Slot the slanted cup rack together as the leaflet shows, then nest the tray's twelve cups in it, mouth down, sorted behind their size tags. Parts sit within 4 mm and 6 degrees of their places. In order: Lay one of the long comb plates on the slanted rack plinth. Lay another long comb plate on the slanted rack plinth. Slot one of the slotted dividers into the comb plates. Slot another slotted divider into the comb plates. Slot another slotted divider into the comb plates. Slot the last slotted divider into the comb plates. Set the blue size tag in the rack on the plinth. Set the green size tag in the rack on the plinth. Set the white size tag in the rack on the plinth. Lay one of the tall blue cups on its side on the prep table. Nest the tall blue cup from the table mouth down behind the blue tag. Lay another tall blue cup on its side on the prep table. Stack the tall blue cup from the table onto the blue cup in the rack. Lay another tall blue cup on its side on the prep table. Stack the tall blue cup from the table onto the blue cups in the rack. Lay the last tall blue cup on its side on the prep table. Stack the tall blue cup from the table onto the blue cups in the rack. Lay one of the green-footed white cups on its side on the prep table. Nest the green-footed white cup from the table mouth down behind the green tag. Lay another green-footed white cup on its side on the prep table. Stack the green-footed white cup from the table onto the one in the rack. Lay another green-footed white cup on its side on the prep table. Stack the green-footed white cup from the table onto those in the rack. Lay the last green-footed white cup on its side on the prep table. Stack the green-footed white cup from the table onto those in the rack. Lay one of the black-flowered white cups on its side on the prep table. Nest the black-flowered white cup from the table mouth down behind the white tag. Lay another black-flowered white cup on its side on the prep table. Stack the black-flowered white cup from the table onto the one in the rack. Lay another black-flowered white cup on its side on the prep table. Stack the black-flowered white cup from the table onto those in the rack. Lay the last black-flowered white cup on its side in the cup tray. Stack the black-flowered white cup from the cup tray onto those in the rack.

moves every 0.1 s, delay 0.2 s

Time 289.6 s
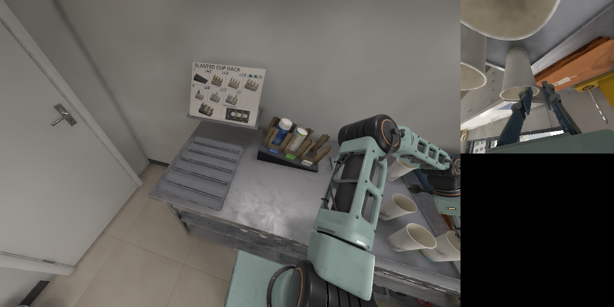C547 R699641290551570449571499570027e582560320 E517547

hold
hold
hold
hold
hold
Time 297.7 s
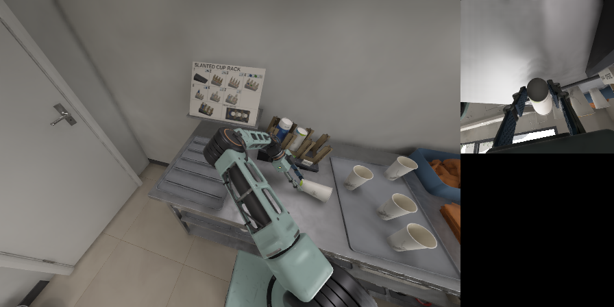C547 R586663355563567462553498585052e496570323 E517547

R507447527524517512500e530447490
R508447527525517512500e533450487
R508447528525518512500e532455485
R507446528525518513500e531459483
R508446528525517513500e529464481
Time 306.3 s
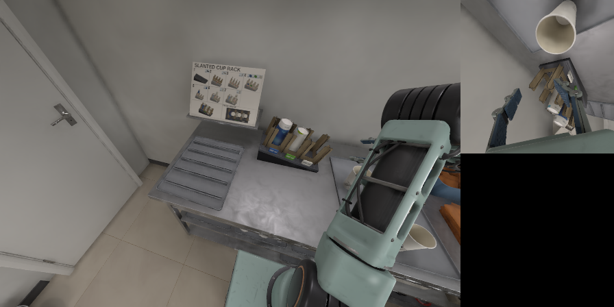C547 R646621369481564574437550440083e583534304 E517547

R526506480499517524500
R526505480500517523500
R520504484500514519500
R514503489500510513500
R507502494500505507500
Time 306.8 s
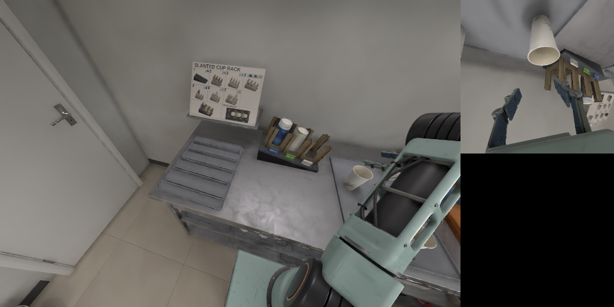C547 R660623358478557580407513466083e597543299 E517547

hold
hold
R500500500500500500460
R500504501500500500460
R500509501500500500460
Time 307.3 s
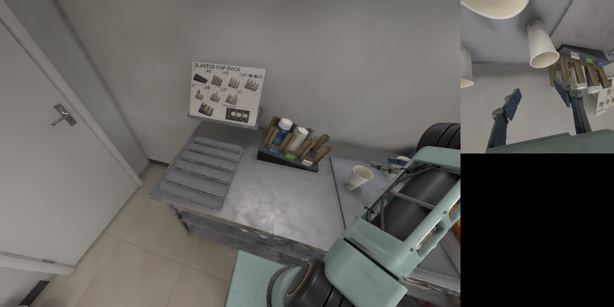C547 R664624355479554581403500474083e601545296 E517547

R500516502500500500460
R500522503499501500464e504514507
R499526504
R498525506500500500500
R499523505
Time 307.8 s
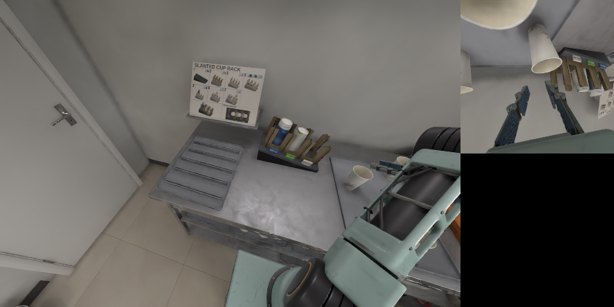C547 R664631356479554581403500475035e602549298 E517547

R499521505
R499514505
R499509503
R500504501
hold
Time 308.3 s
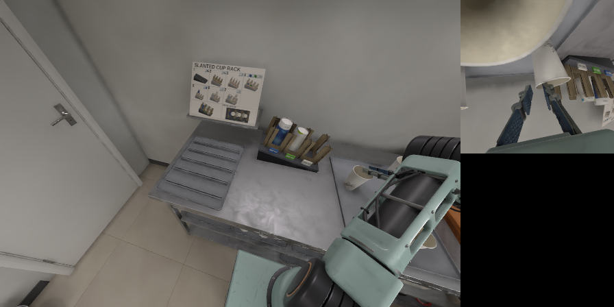C547 R663642359478554581403499475027e605556299 E517547

hold
hold
R500500500500500500473
hold
hold
hold
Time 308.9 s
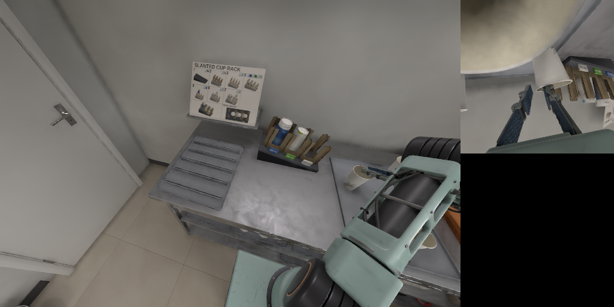C547 R663643359479554581403500475024e605556300 E517547

hold
hold
hold
hold
R498496500499500500500
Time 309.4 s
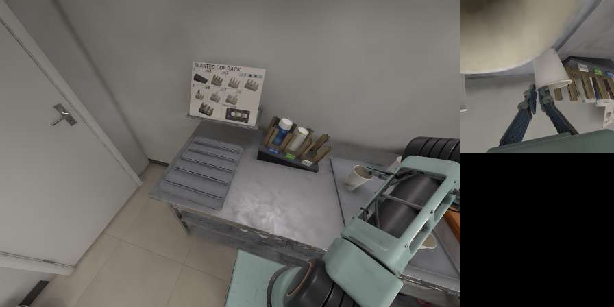C547 R663643359479554581403500475007e605556300 E517547

R496490499498500499500
R488483498494498497500
R477478495488496494500e467467514
R465480493482494490500e451460519
R455489491478492488500e440461520
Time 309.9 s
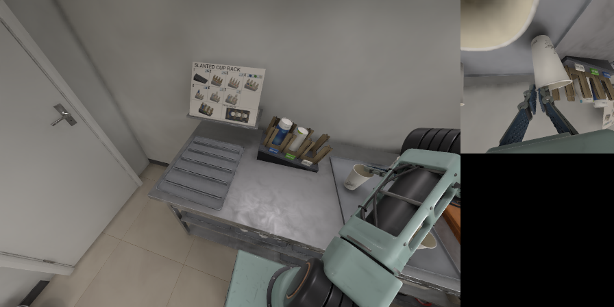C547 R659638358479560577404501473006e601551301 E517547

R451498489475491487500e435467519
R450503488473491487500e431474518
R450508488473491486500e430483517
R451513488474491486500e429492517
R451517488474492486500e429502517
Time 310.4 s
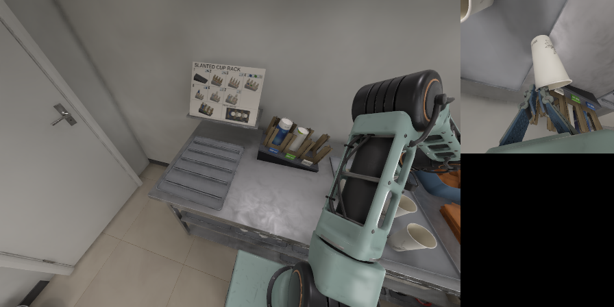C547 R635635352489590543410509458006e570532310 E517547

R451521488474492487500e429513517
R451525489474492486500e427526518
R452530489474492486500e427537517
R454532489475492486500e430546514
R457532490477492487500e436551510
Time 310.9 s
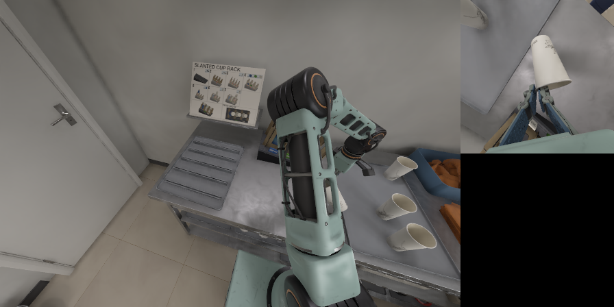C547 R609646346510599499420508441006e532535318 E517547

R465530492481494490500
R477527494488496494500
R488522496493498497500
R495514499
R499508500
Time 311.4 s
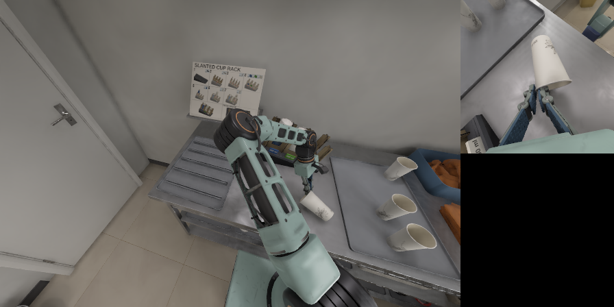C547 R591662341530590469428500431006e503558323 E517547

hold
hold
hold
R500500500500500500540
R500500500500500500540
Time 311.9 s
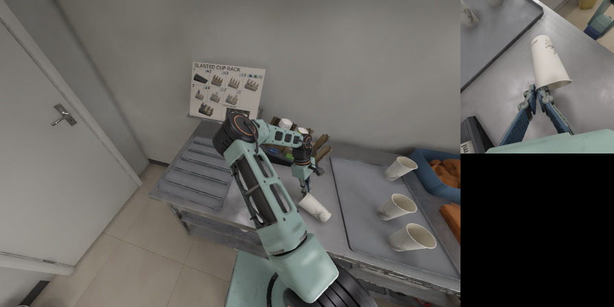C547 R590665341531590468428500431006e502561324 E517547

R500500500500500500540
R500500500500500500540
R500500500500500500540
R500500500500500500540
R500500500500500500530
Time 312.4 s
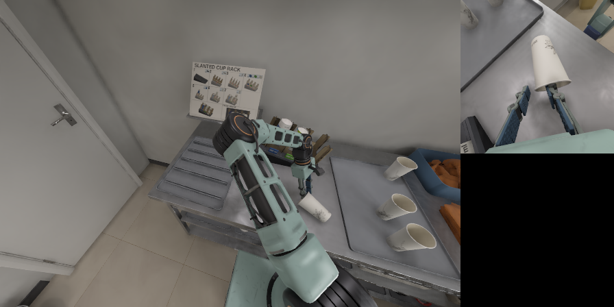C547 R590665341531590468428500431046e502561324 E517547

hold
hold
hold
R499499501501500501500
R496497504503500503500
R492494507507500506500
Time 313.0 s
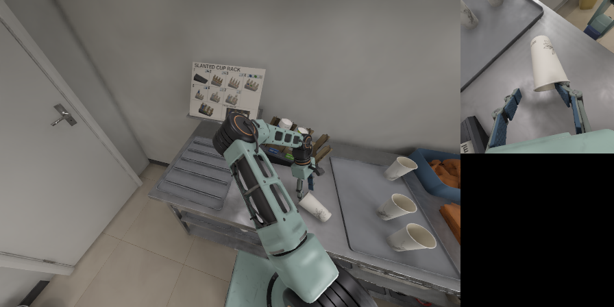C547 R590665341531590468428500431083e502561324 E517547

R488488510513500512500
R485479509518500517500
R487470498520500519500e535435474
R491465485520500519500
R501473474518500518500
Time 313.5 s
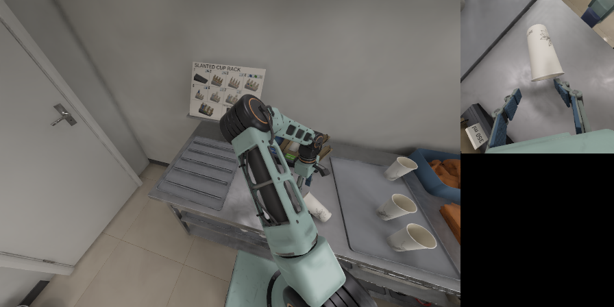C547 R585660345515598485428500431083e509545319 E517547

R510485468516500517500
R517498468515500516500
R519507471515500515500
R520511475516500516500e569513506
R521512478518500518500
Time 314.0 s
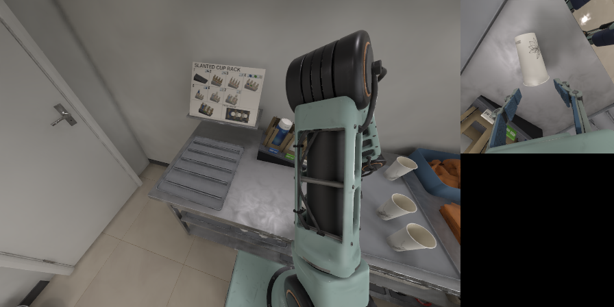C547 R587648332483597518428500431083e537519305 E517547

R523514478520500519500
R522515478520500519500
R520518479520501519500
R517522481520501519500
R513525485518501517500
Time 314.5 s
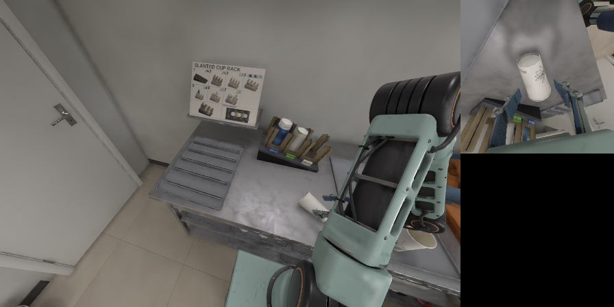C547 R598655320454575548428500431083e579533306 E517547

R508526490516500514500e549561480
R504521494512500511500
R502515497507501507500
R501507498503501503500
hold
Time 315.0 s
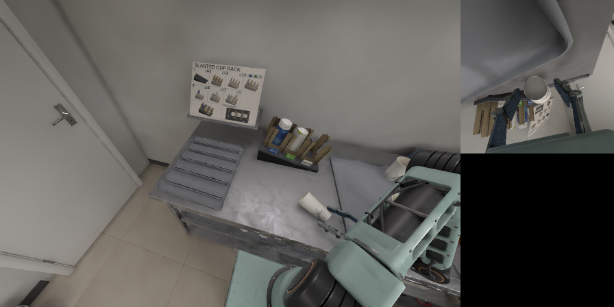C547 R604668313437540566428500431083e611565295 E517547

hold
hold
R500500500500500500462
hold
hold
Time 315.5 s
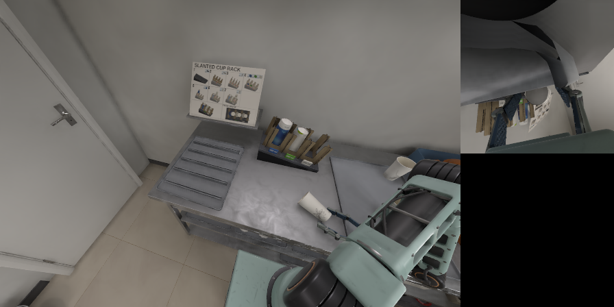C547 R605669313436536568427500431083e614569294 E517547

hold
hold
hold
hold
hold
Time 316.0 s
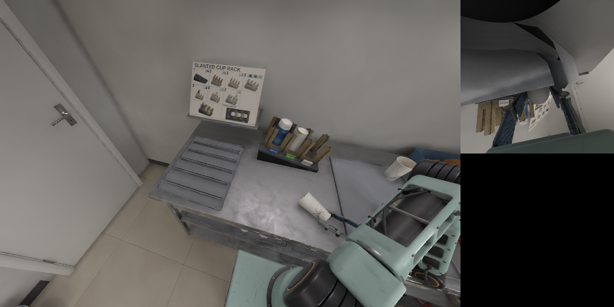C547 R605669313436536568427500431053e614569294 E517547

R501497501500500499500
R501489504500499498500
R502478510502496494497
R504467519504491489500
R506460529506487484500
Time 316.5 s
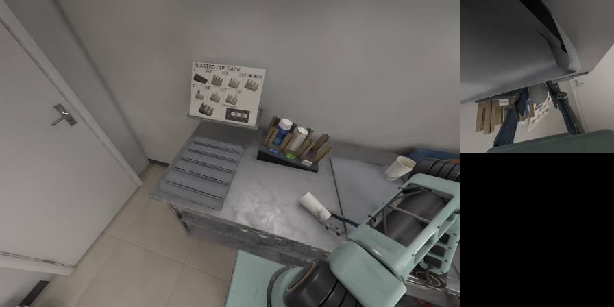C547 R605667313436537567428501431047e613566294 E517547

R507458536507484479500e464455515
R508458540508482477500e461458514
R509459541508482477500
R510460541508483477500
R509459540508483477500
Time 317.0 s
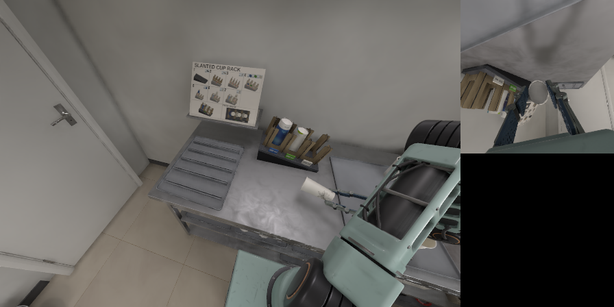C547 R608647329435551556452529417046e597544300 E517547

R509458541509482477500
R509458542509482476500
R509459542509482476500e471481501
R508460540508483477500e474486501
R509460541508483477500e478488500
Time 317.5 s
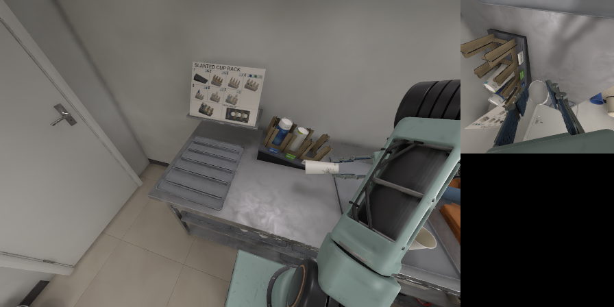C547 R613624352445571545500553415046e579528301 E517547

R509460541509483476500e481490500
R510463541509483476500
R509470541509483477500
R509477542509482477500
R509486543509482476500
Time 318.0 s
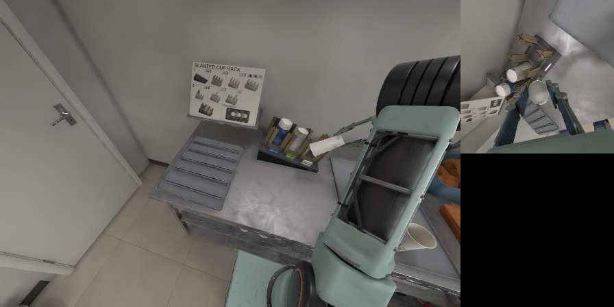C547 R618603374466584542551554432046e568523302 E517547

R509494541508483476500
R508501538508485478500
R507505532507487482500
R505506522505491487500
R503505512503495492500
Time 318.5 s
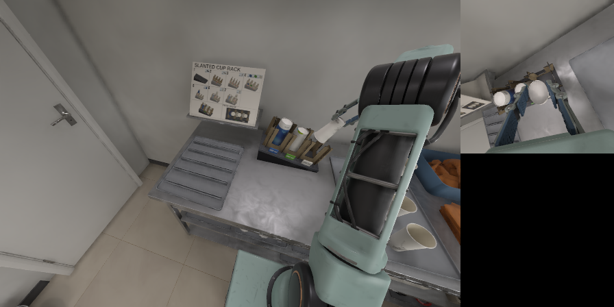C547 R622596396489587547587531463046e564525306 E517547

hold
hold
hold
hold
hold
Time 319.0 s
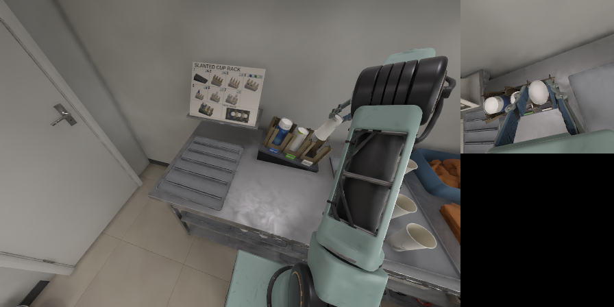C547 R624598402496586551594521472046e563526307 E517547

R500502500500500499500
R499505500500500497500e493500503
R497512501499500496500
R495521502499500496500
R494530502
R492536502
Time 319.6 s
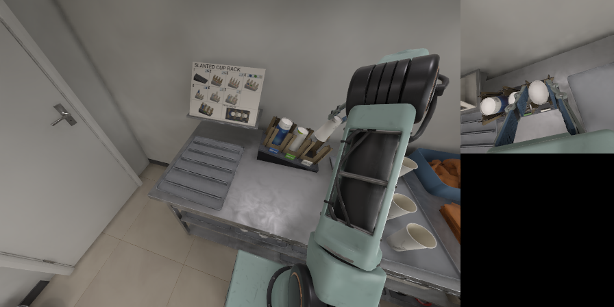C547 R623600402499586550594518472046e560526308 E517547

R492538502
R492538502
R493534502
R494529501e498508508
R496523501
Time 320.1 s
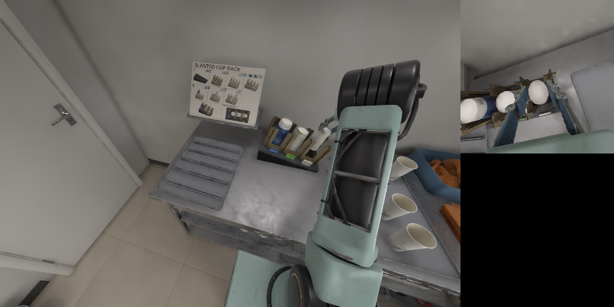C547 R619619404500587550595516472046e559529311 E517547

R496520501
R497518501
R497515501
R497511501
R498508500
